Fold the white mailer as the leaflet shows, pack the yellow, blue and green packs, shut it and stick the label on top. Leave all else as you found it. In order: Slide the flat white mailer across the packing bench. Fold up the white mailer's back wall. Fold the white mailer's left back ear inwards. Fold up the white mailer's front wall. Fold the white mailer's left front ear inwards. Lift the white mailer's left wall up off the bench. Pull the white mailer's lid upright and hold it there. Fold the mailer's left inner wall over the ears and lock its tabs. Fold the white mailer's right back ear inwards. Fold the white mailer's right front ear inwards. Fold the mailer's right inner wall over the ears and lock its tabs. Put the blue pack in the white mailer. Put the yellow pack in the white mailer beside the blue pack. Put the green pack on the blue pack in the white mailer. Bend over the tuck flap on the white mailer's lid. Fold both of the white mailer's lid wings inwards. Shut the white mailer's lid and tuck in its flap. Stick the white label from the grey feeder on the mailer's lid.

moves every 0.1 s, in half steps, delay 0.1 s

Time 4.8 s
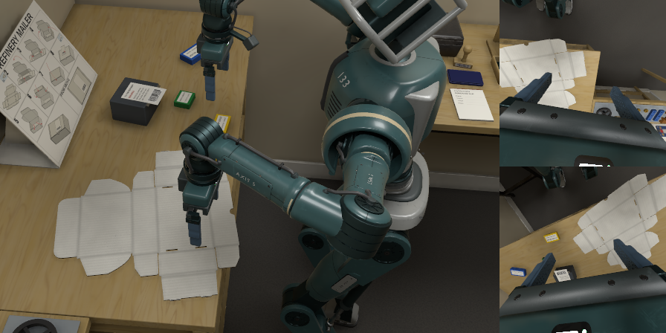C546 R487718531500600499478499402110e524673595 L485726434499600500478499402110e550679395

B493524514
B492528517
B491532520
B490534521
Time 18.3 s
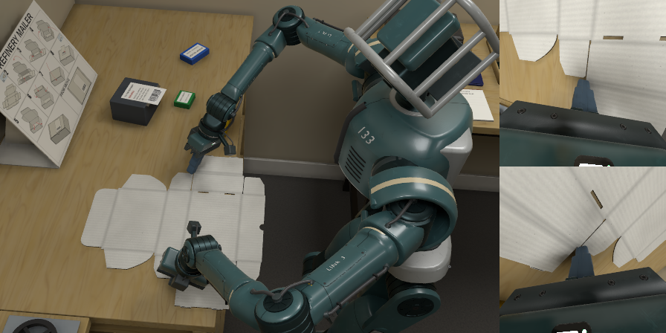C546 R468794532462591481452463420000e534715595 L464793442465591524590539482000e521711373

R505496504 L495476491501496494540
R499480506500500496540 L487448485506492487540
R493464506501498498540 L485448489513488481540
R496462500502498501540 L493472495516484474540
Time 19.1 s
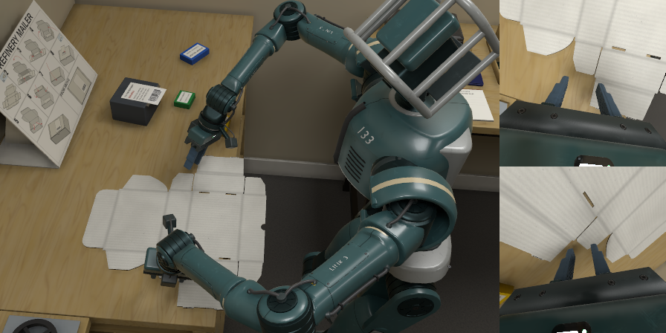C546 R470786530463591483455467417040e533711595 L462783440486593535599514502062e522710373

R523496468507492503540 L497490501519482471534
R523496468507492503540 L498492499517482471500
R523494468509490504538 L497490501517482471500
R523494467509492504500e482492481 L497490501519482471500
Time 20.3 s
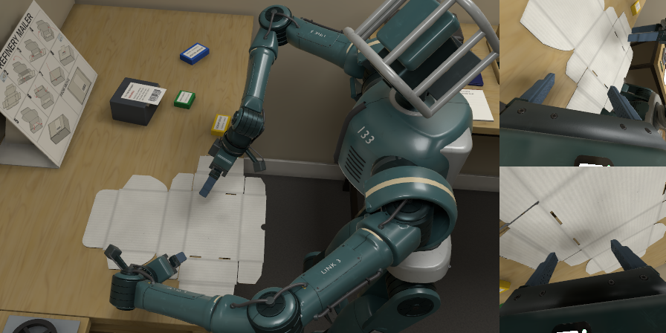C546 R484782510458591493472480406100e523708584 L460777441518570569580448531100e518719378

R521494468509492504500 L494488499519482471500
R523494467507492503500 L493488501519482471500
R523494468507492503500 L493486501519482471500
R521494468509492504500 L494488499519482471500
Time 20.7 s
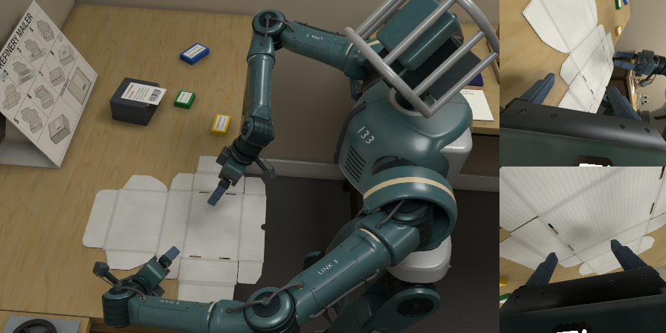C546 R489780502456590496479486403100e518708575 L458774441522553582560426532100e517724381

R521494468509492504500 L492488499517482471500
R523494468509492504500 L492488499517482471500
R523492468507492503500 L491486500519482471500
R521494468507492503500 L492486499519482471500
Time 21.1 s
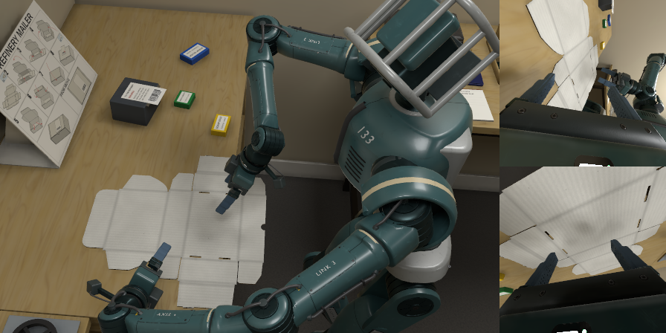C546 R494779495453588499485491401100e514707566 L457771441520537591538412527100e517728383

R521494468509492504500 L490486498518482473500
R522494466509492504500 L490486498519482471500e502510501
R523494467507492503500 L490488498519482471500
R520494469507492503500 L490488498517484472500
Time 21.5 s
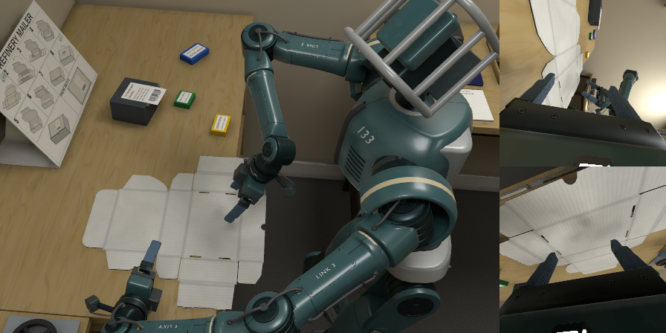C546 R498778489451587501491497400100e511706559 L455768441514522597518404519100e518730383

R513496481 L493492497510490483500
hold
hold
hold
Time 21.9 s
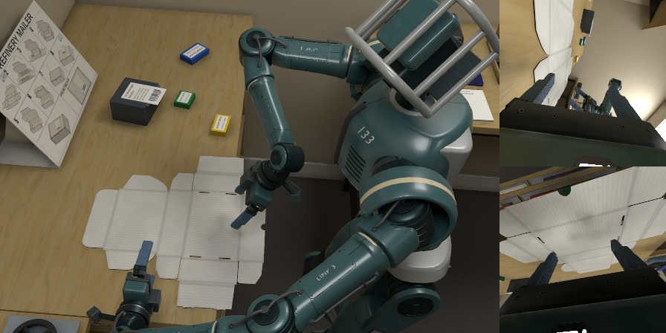C546 R500777485450586503494500400100e510706553 L453767440509513599504401512100e519732383

hold
R507542499500498500500 L503512503
R511582500500496500500 L506522507
R509584500 L507528510500498500500
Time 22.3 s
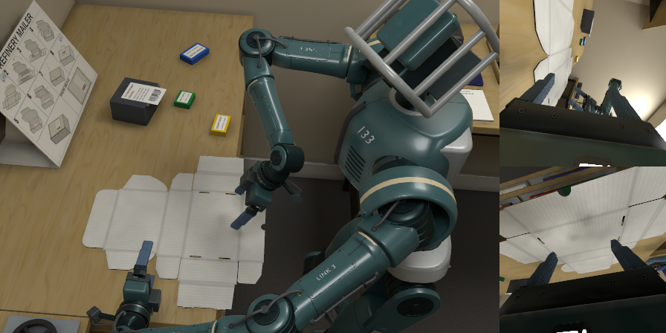C546 R501780485450586502495500400100e510708552 L454767440509513599504401512100e519732383

R503558499 L506526507
R501536498 L506526507
R499524502 L505526509
R497518501 L507526510
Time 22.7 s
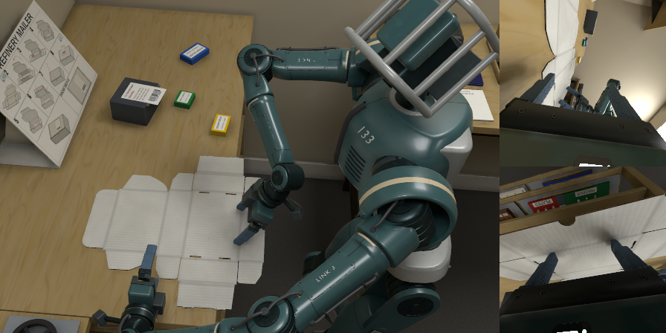C546 R502794485450586502496500400100e510717550 L455774442508513599504401512100e519736385

R497518501 L506526507500498500500
R497512501 L503516503
hold
R500500500
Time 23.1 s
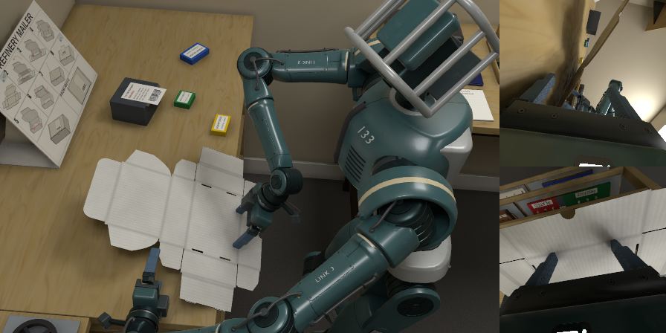C546 R502797485450587502496500400100e510718550 L456778444507513599504401512100e520738385

hold
hold
L501500522
L502500545
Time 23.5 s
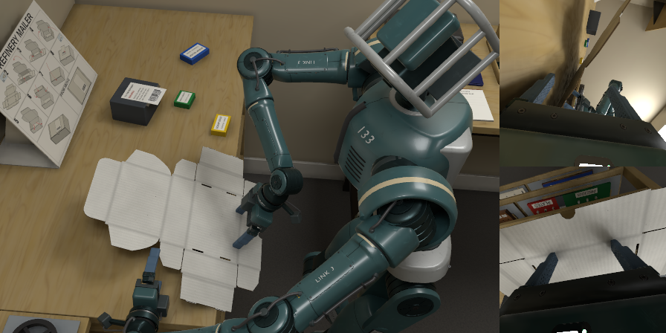C546 R502797485450586502496500400100e510718550 L456778444507513599504401512100e520738385

L502500555
L501502553
L502502551
L503500554
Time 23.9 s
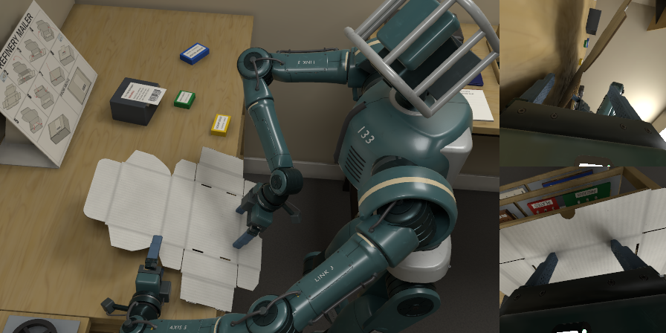C546 R502797485450586502496500400100e510718550 L456778455507513599504401512100e519739387

L503500554
R500500500 L501500548
R500490500499500502500 L500500530
R496478500499500506500
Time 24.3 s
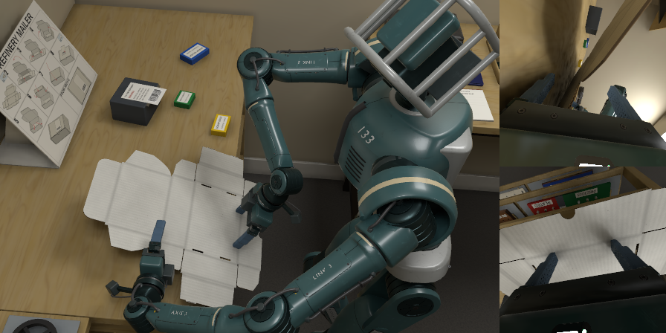C546 R502796485450586502496500400100e510717550 L457778466507513599504401512100e518739390

R476462500501500518500
R458456501502500531500
R438466501501500538500
R427486503501500538500
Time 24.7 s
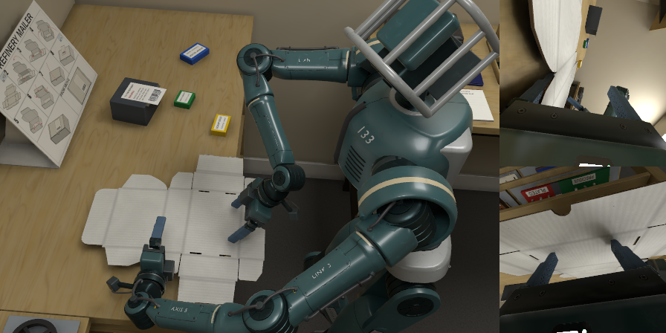C546 R496789485437577502496500400100e510714548 L457778466507513599504401512100e518739390

R437506503502500529500
R460518502501500518500
R482524501500500509500
R494526499
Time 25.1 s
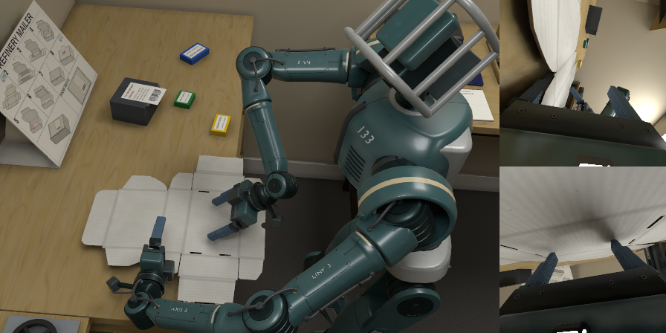C546 R485790485424565503496500400100e510715546 L457778466507513599504401512100e518739390

R500528500
R500532500
R503532503
hold
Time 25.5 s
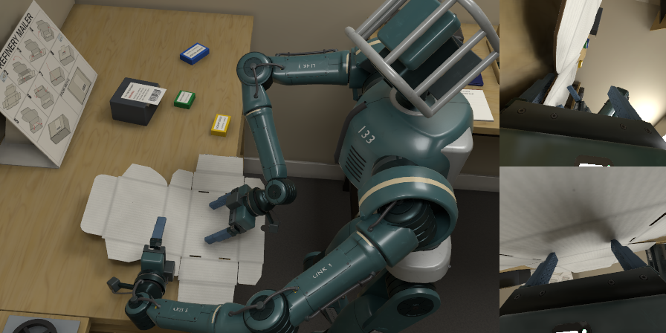C546 R484792485422562503496500400100e510718545 L457779466507513599505401513102e518740390

hold
hold
R505528504 L505492502498502514500
R505530504 L515492505495506531500
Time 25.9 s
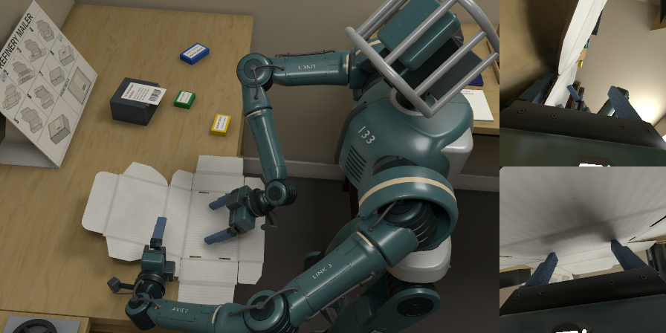C546 R484792485421561503496500400100e510718544 L457779466507513599506401513102e518739389

L519492506495506537500e508482471
R505530504 L519492506495506537494e510484472
L520492504495508537500
L523490503496510538494
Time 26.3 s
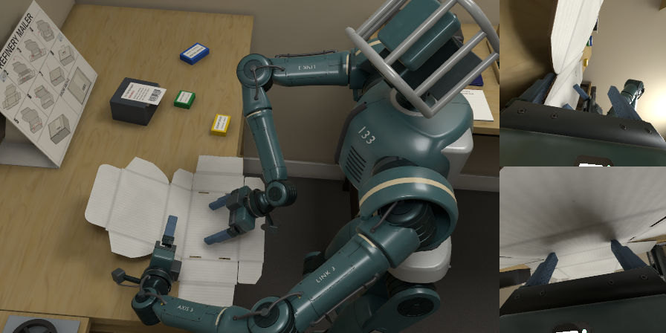C546 R483793485421561503496500400100e510718544 L462778466507520598533407517098e521737383

L523490502498510539500
L523492502498508539495
L522494499498508539500
L525498498499510537494
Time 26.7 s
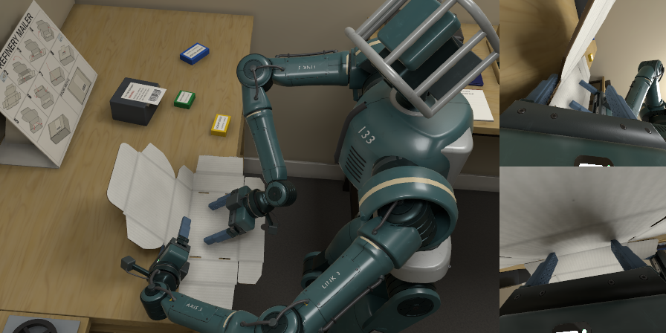C546 R483793485421561503496500400100e510718544 L466776466506524597559421516090e524736378

L526500496499512537500
L528504497496512538495
L528504497496510538500
L528506495497510536500
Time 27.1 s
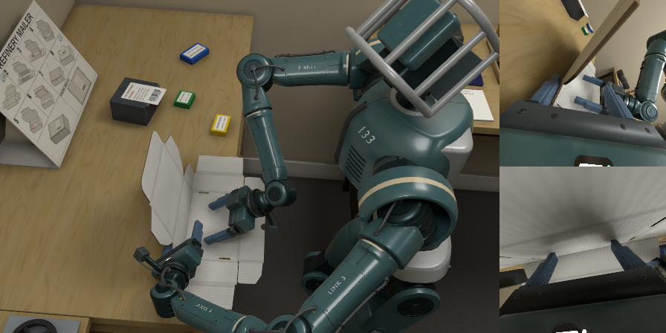C546 R483793485421561503496500400100e510718544 L472776466507528596580441511081e528736374

L528510495499512537500
L527514492499512537500e515500485
L527518492499512537500
L527518492500512535500
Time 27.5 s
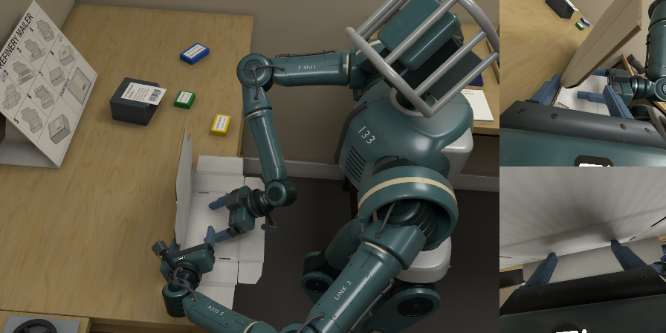C546 R483793485421561503496500400100e510718544 L477777465506529595592462506081e531736371

L532522492500512535500
L534526491500512535500
L542536490500514535500
L541540492500512530492
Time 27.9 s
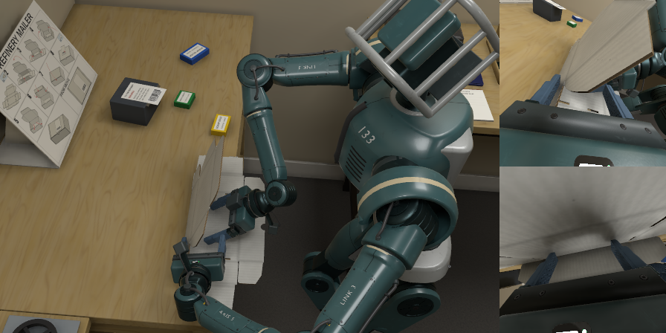C546 R483793485421561503496500400100e510718544 L482780464506530595599489498081e535738368

L509520495498504510500
R505530504500500489500 L474494499497498488483
R505532504500500480500 L455488502493494475500
R505532504500500471500 L451492502493492475490
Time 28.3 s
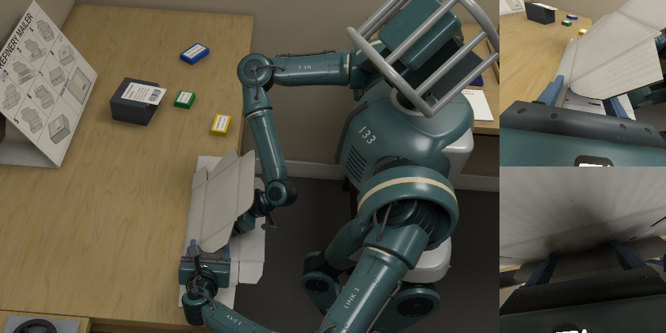C546 R484793485421562503496500400100e510718545 L483781464506531595600497494064e535738369

R504534506499500462500 L453498503493492475500
R501534507500500456500 L455502504493492475492
R504534506499500454500 L459508504494494478500
R504536506499500454500 L463512504495494481493
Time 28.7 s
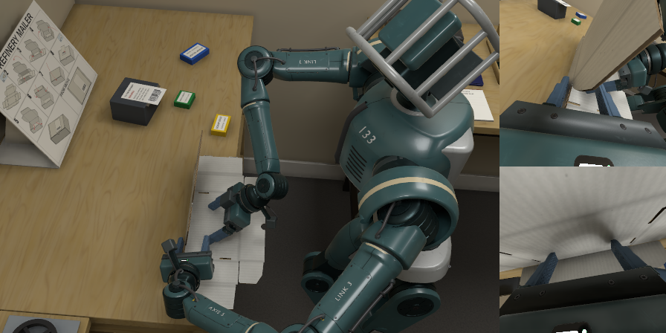C546 R483793485434575502496500400100e510714548 L475780464506534594598482500047e530737373

R504536506500500454500 L466514503495494482500
R504534506499500458500 L466510503494492484500
R507532505500500471500 L478508501
R507532505 L489504500497498497500
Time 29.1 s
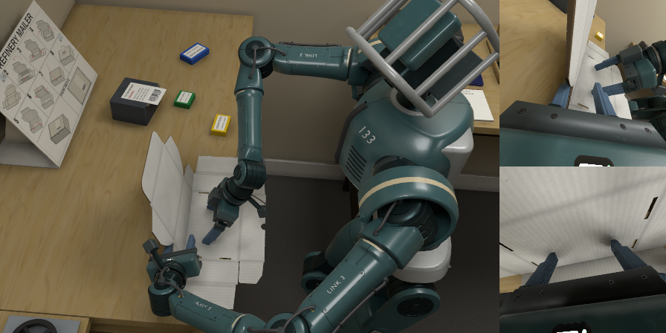C546 R483794485459591501496499400100e510711552 L467782465506537593595469506040e525737378

hold
hold
hold
hold
L497504501
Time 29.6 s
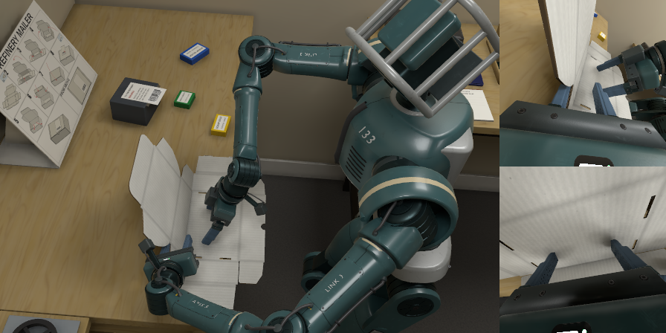C546 R483794485460592501496499400100e510711552 L467782465506538592595468506040e524737378

hold
L497504501
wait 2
R506502507501500478490 L493502462492502508500e505482483
R506476507501500463500 L491502422485504515500e513468466
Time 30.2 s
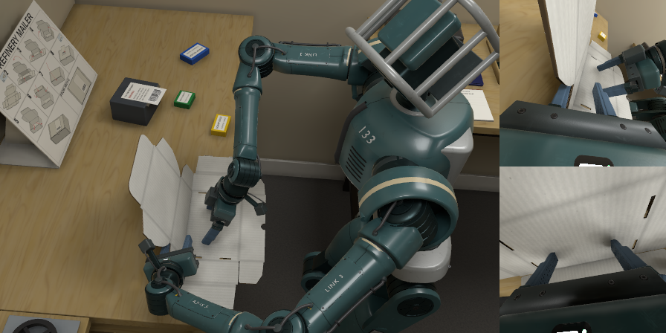C546 R483794485461592501496499400100e510711553 L467782465507538592595469506040e525736377

R494472513498498460500 L492500400480506520500
R490484517496498459500 L495500408480506520460
R486502527496500459500 L484508432479508519500
R484508526498500460500 L476516461476510515500
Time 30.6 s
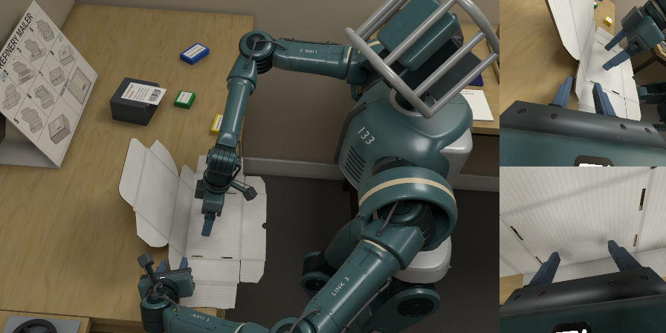C546 R482790488490600500496500400090e511711555 L465783445503551586598483506031e528730371

R487514519499500462500 L472522485474510515500
R494520508499500467500 L471524496472510514500
R497526501498500469500 L470524500472512514500
R498526499498500471500 L471522502474510515500
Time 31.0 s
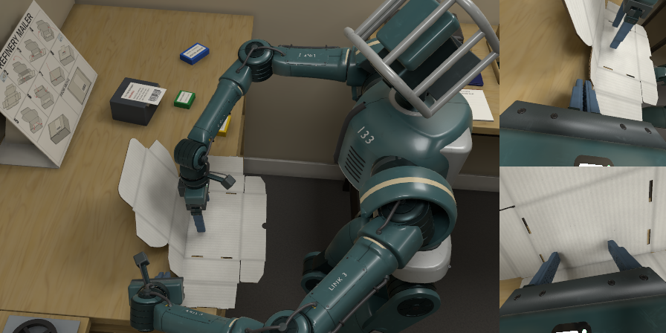C546 R479793492517599500496500400090e510717551 L459787442503567574600495500000e523727375

R500518500499500482500 L481514503483506510500
R500518500501500494500
hold
hold
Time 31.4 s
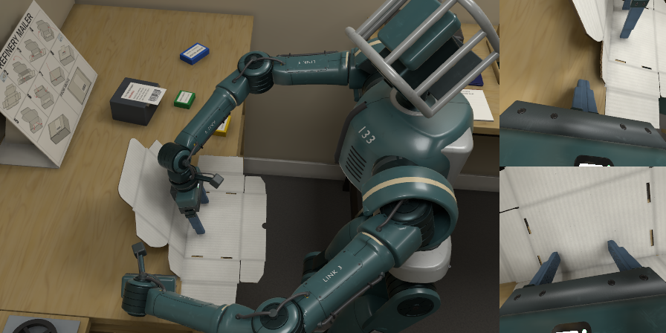C546 R479794492528596499496500400090e510719547 L456789442502575567600500497000e521726377

R500522500 L511502533
R500524500 L525500561501498498500
L543492547
L554484511e529478460
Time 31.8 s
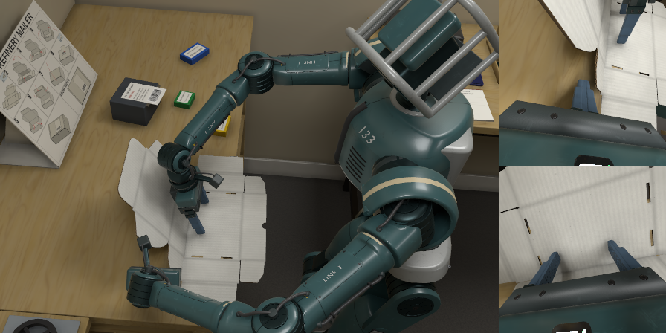C546 R479794492528596499496500400090e510719547 L458789449502574567600500497000e520726378

L563482506e532474457
L560484522
L551490542
L535496548
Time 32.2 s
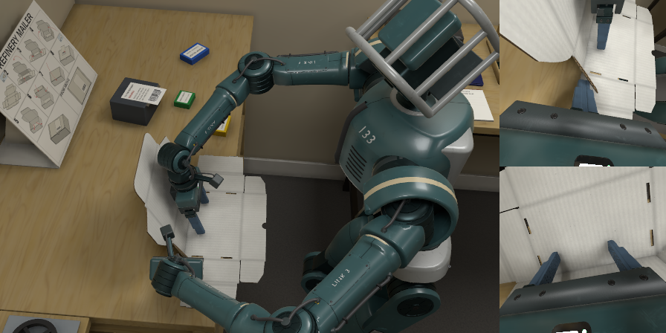C546 R479794492528596499496500400090e510719547 L471785452501574567600500498000e526722370

L510500522
L484500486
L471500466
L473500466
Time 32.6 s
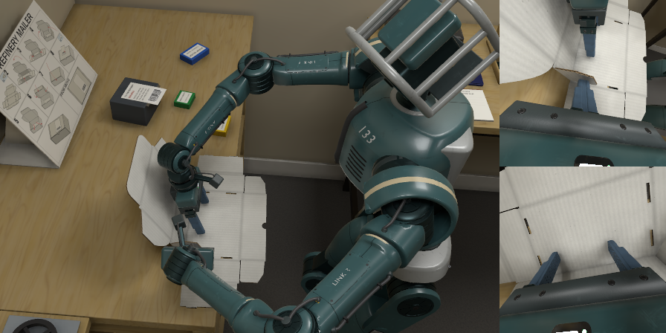C546 R479794492528596499496500400090e510719547 L474784456502574567600500498000e526722370

L484502478500500500500
L491502491
hold
L497502501
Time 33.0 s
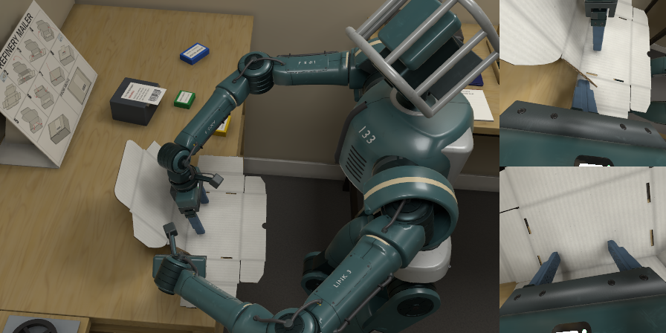C546 R479794492528596499496500400090e510719547 L471784452502574567600500498000e526722370

hold
L513502495496498505500
L547500483488494517500
L576496477482490525500
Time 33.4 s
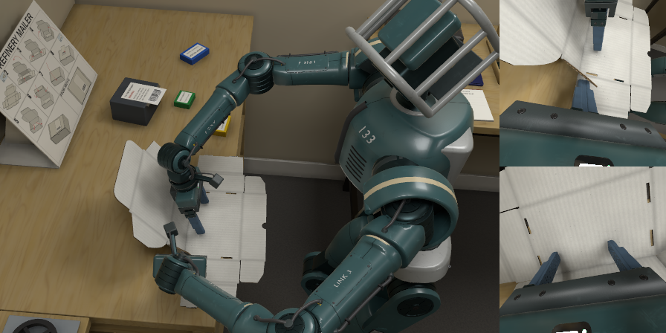C546 R479794492528596499496500400090e510719547 L472784452500575566600501498000e527721369

L587494475479488528500
L587496486478490525500
R500524500500500500500 L587502506476492520500
R500524500501500498500 L585508526472494514500
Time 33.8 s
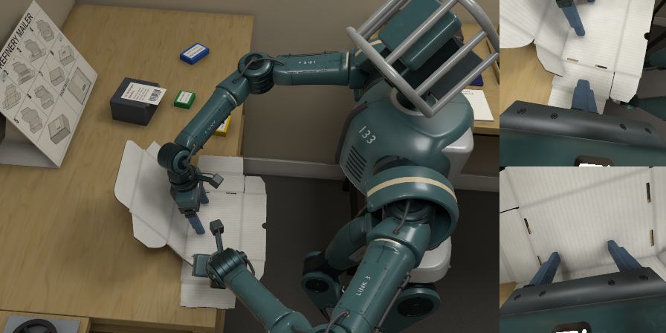C546 R479794492528596499496500400090e510719547 L492783447478582552597523504000e541714357

R500524500502500496500 L577514549468494508500
R500524500500500496500 L568518565466494503500e403524571
R500524500500500496500 L565518570466494498500
L567518571466496498500
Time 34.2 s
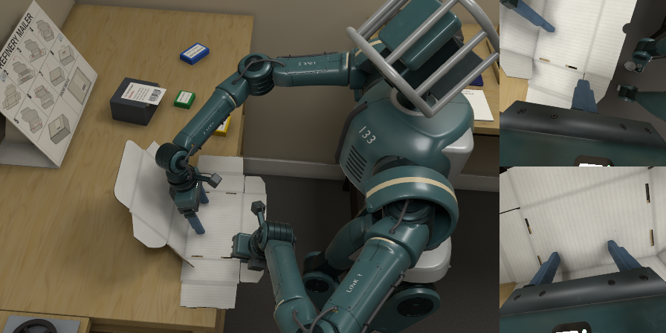C546 R479794492531595498496500400090e510720546 L509785458472591531596529502000e524719371

R500524500501500498500 L567518571467496496500
R500524500500500496500 L560526566469494502500
L540542557475494511500
L519558546481496522500
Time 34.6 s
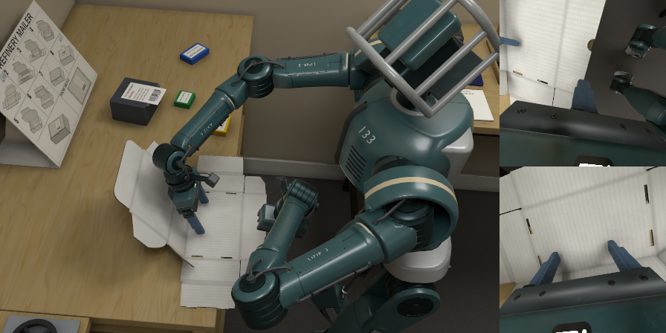C546 R479794492534594498496500400090e510721545 L521789471471595511596529500000e510726395

L499568537489498530500
L492562527493500530500
L494536513497500516500
hold
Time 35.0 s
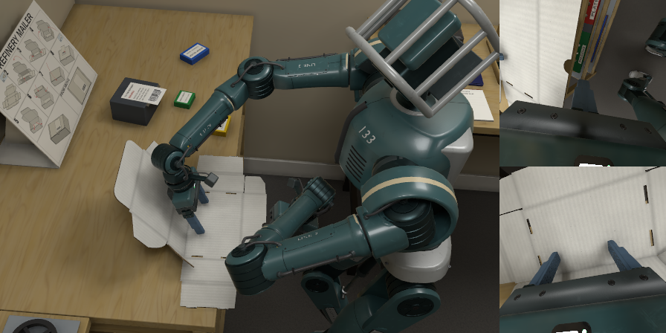C546 R479794492535594498496500400090e510721544 L523802479453588502588547498000e508738417

hold
hold
hold
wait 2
L496500498
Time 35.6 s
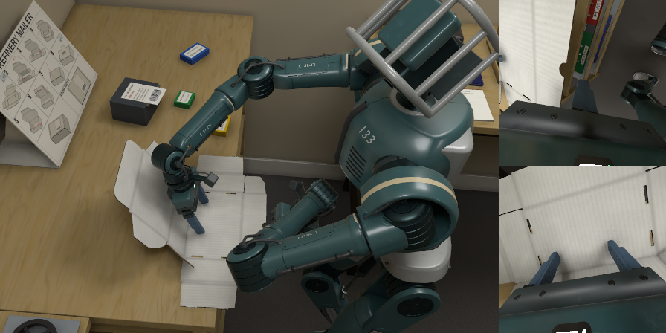C546 R479794492535594498496500400090e510721544 L523803480451587501587549498000e509739418

hold
hold
L474522504
L454540506500498500500
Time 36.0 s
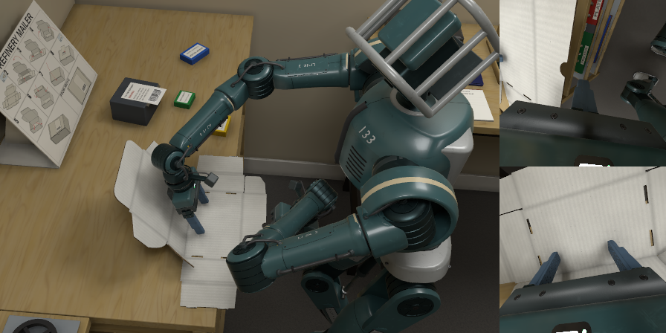C546 R479794492535594498496500400090e510721544 L521804480451587501587549498000e509739417

L456528505
L477496503
L495462502
L504438500e487468501
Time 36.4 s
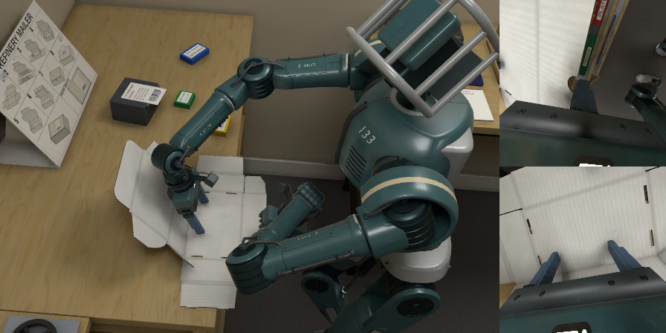C546 R479794492535594498496500400090e510721544 L516806480451587501587549498000e508738416

R500524500501500498500 L497426501501500503500e484460502
R500524500500500496500 L484426502499500506500e484456502
R502528501500500496500 L473438501501500513500e484450511
R502530501 L466450503502500521500e483444519
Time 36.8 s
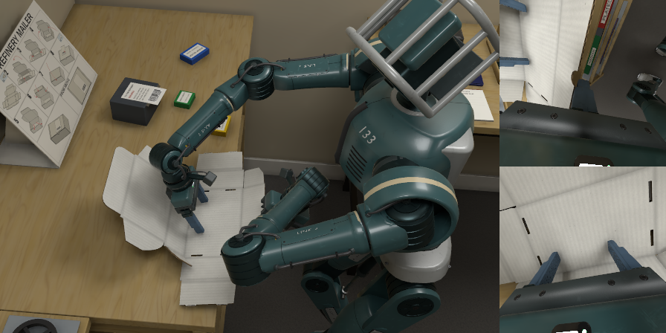C546 R479793492537593499496500400090e510721543 L515790480447585501585553498000e505728417

L462462503500500524500e483440528
L460470502501498527500e486444531
L458478501501498527500e492452534
L455486502501500527500e494458533
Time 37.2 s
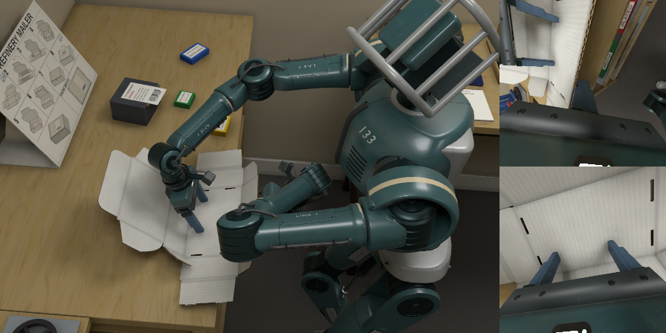C546 R479793492537593499496500400090e510721542 L508783481433574501574567499000e502717423

L451494502500500524500e498472525
L444500504501498522500e499488513
L442508503501498518500e500498504
L446516503501500513500
